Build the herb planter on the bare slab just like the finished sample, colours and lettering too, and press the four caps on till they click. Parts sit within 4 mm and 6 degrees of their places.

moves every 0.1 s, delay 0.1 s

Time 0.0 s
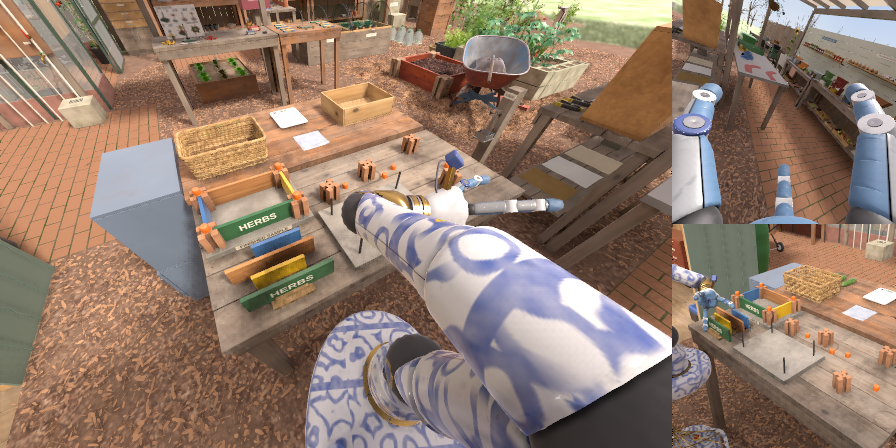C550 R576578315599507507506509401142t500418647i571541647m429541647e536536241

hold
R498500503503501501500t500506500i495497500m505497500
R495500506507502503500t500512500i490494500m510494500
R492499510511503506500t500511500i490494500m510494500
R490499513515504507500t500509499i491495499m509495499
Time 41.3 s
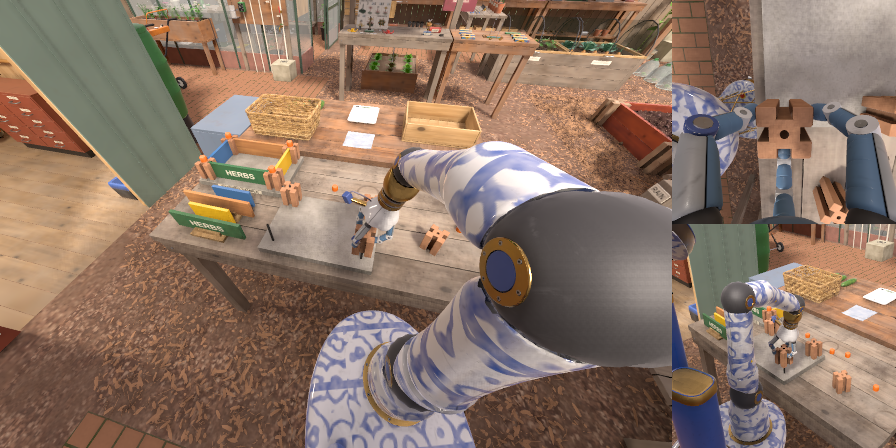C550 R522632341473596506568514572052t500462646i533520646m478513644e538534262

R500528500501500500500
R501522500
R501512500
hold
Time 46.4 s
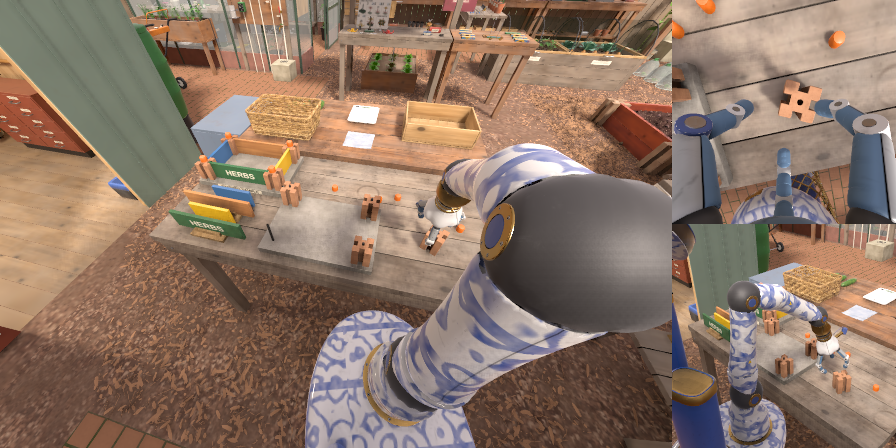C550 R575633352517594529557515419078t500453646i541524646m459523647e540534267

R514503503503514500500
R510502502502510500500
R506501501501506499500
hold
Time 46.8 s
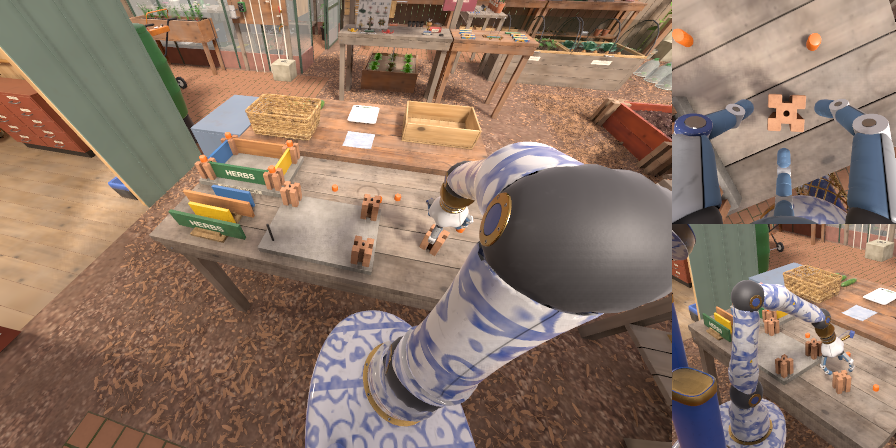C550 R581635354524593529539519410078t500453646i541524646m459523647e541535269

R500500500500500500500
hold
hold
R503510503500501500500
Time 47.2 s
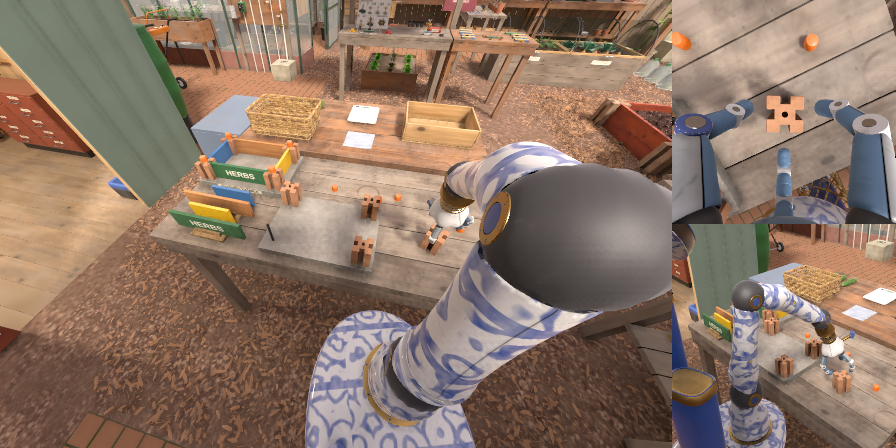C550 R582635354524593529538519409078t500453646i541524646m459523647e541535270

R506520505500502500500
R505526504
R502525501500501500500
R501523500
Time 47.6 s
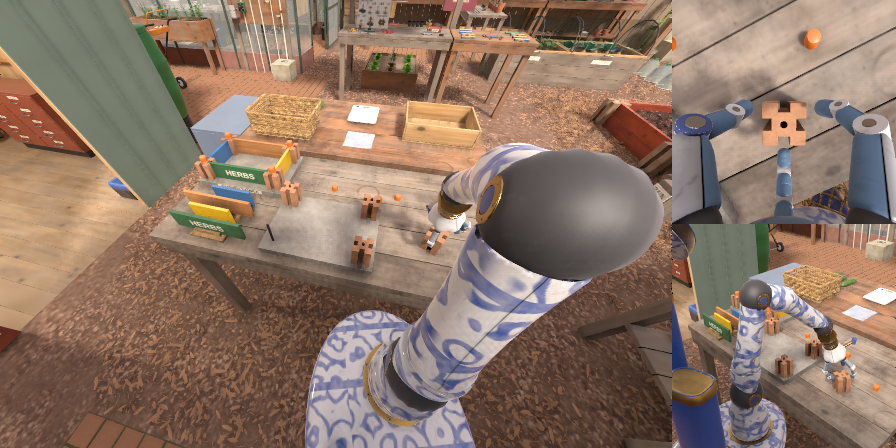C550 R583643355524593528536518409078t500453646i541524646m459523647e543536275

R501519500
R500511500
hold
R500500500
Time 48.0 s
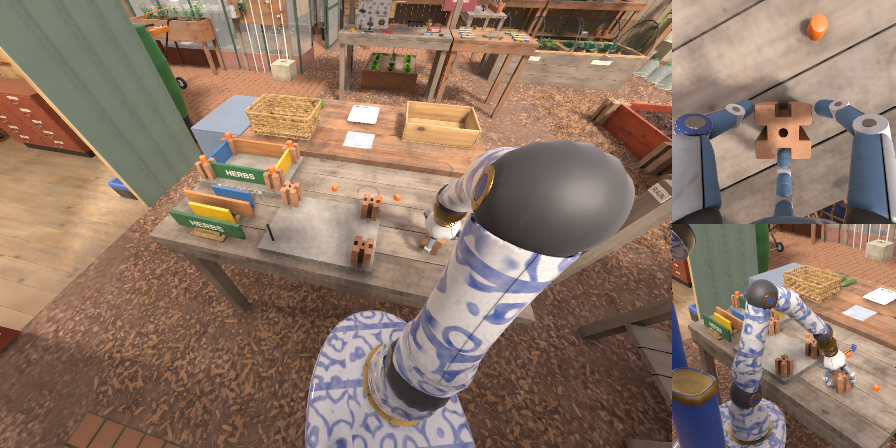C550 R584650355524593528536518408078t500453646i541524646m459523647e545537281

Rt500503500i498499500m503499500
Rt500508500i493496500m507496500
Rt500512500i490494500m510494500
Rt500512500i490494500m510494500
Rt500498500i497498501m511494500
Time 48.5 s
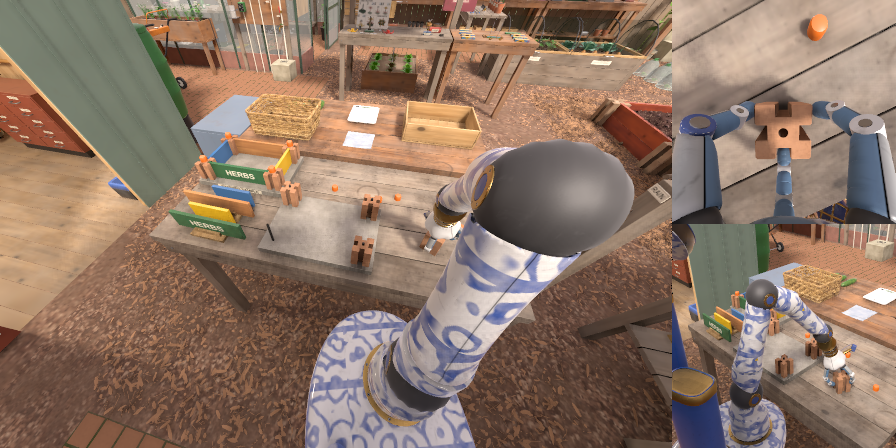C550 R584650355524593529536519409066t500459647i536521646m465520647e545537281

Rt500505499i495496499m504498499
Rt500514496i483489495m511494496
Rt500524493i474484489m518490491
Rt500525492i472482488m519489491
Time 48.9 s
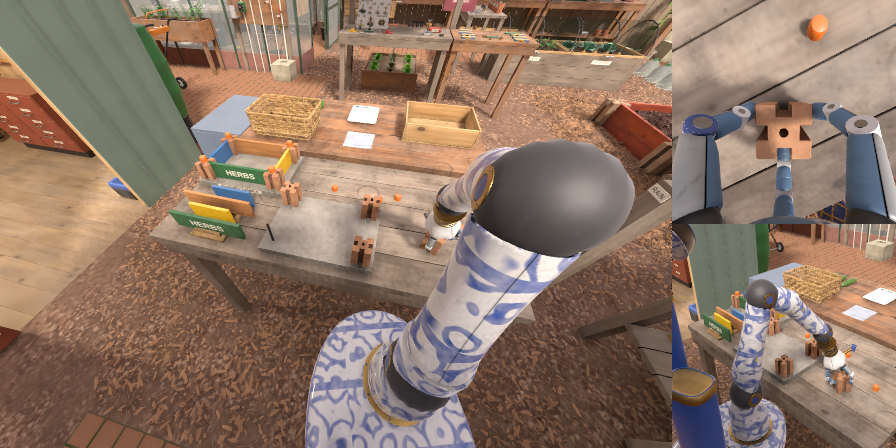C550 R584650355525593529536519409057t500460647i534521647m473515646e545537281

Rt500526491i472478486m516491493
Ri473476487
Ri474475487m516493494
R500497500t500525492i475475487
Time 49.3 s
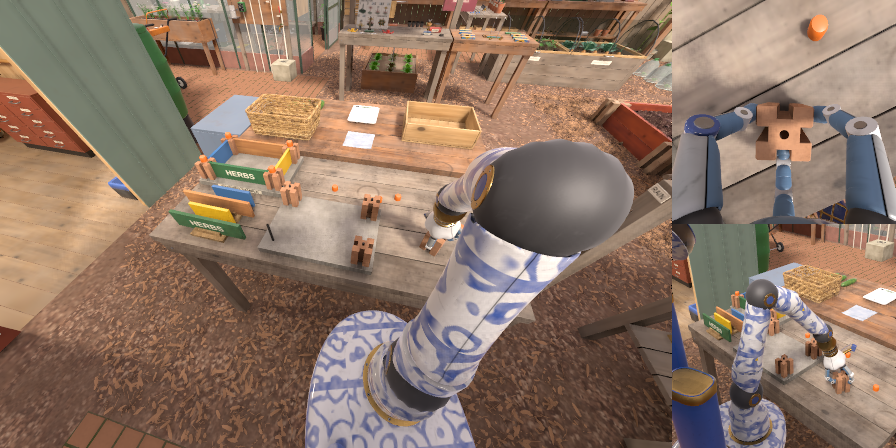C550 R584650355525593528536518409052t500462646i531522646m477512644e545537281

R500485500
R500471500i476474487
R499467499
R499470499i477473487
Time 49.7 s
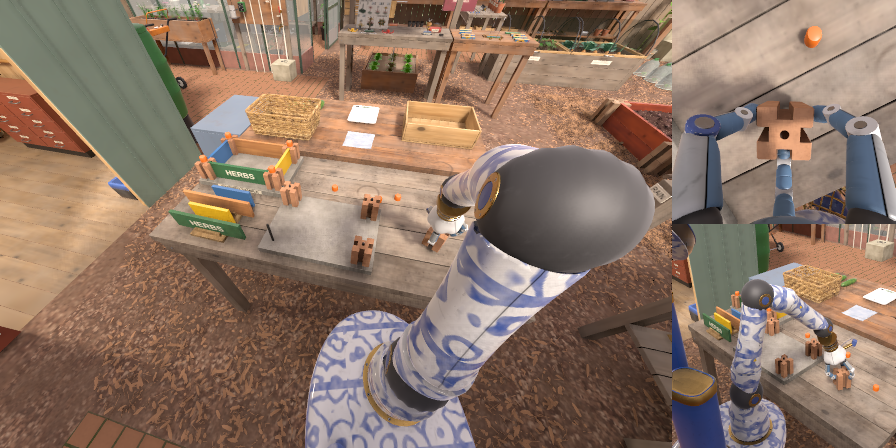C550 R584642355525593528536519409052t500462646i532522646m478513644e543536277

R499481500
R500492500i477472487m514494495
hold
Rm512494495
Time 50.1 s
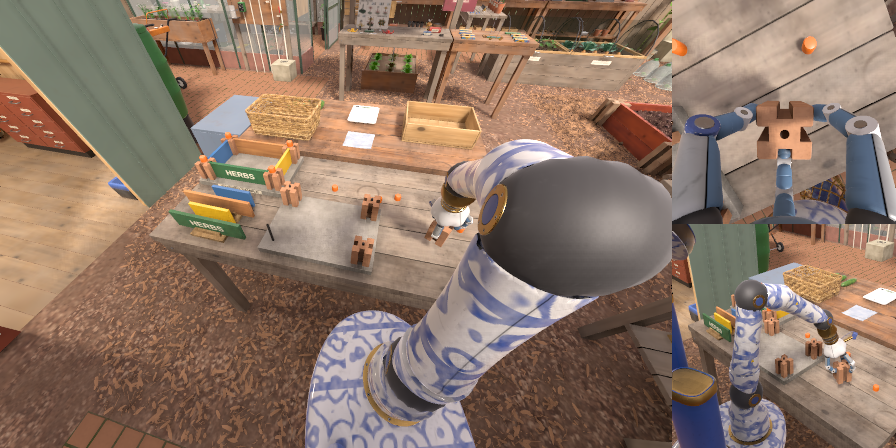C550 R583636355525593528536519409052t500462646i533521646m479513645e542535272

hold
hold
R494489500499495501500i476472486m510495496
R487479500499490501500
R481470500498486501500
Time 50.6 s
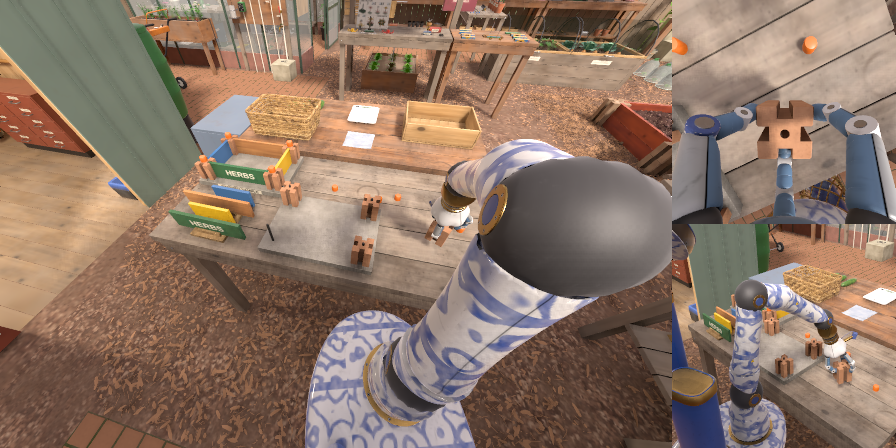C550 R582635355523593528538518409052t500462646i533521647m479513645e542535271

R479466501497483501500i476471485m509496496
R478465501497482501500
R477468501498482501500
R475476501498482501500m508496497
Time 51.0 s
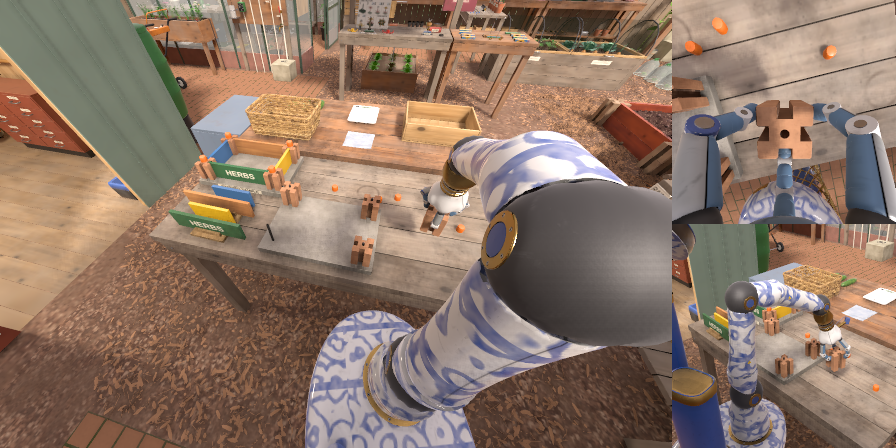C550 R574622356516594530558516420052t500462647i533520647m479513645e539534264

R474485501498482500500
R473493502499481500500
R473497501499481500500
R473499501499482500500t501525491m506496497
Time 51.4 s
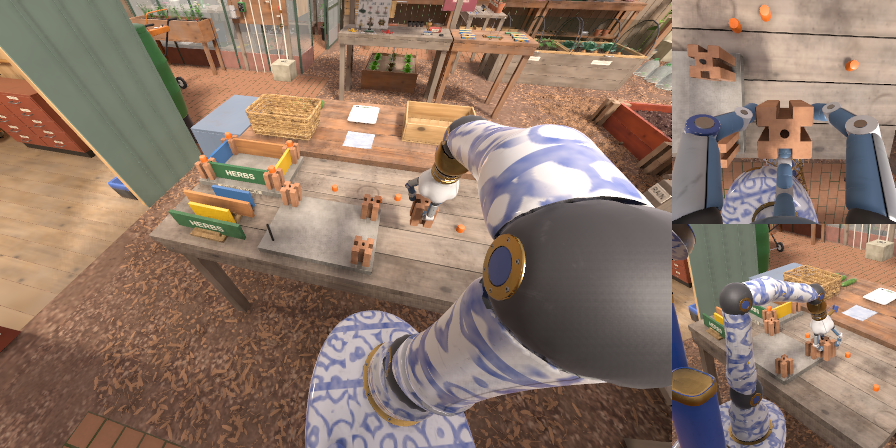C550 R563615356508595531577514438052t500462647i533520647m479513645e538534260

R473499501499482501500
R472499501500482501500
R473499501500482501500
R474498501500482502500
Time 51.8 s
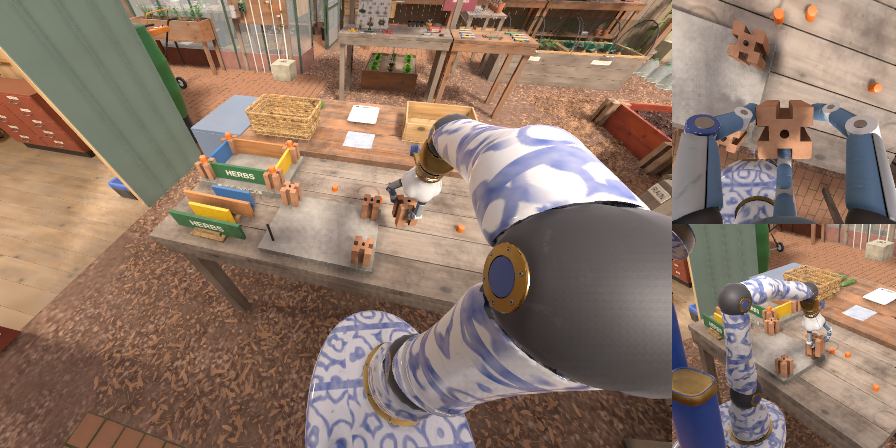C550 R550615357499595530591513461052t500462646i533520647m479513645e537534259

R476498501500483502500
R480499501501487502500
R485499501501490501500t501525491i476472486m505496498
R493499500
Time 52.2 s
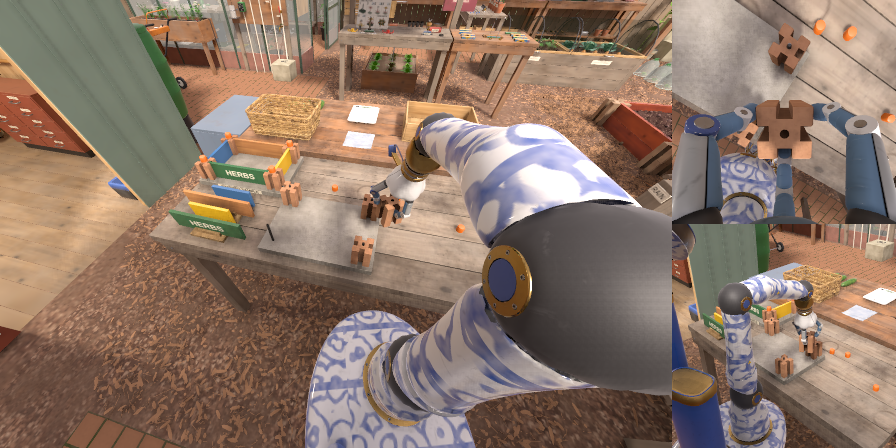C550 R540615357490595529598515484052t500462646i533520647m479513645e537534260

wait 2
R500498500
hold
B500501499
B499505497
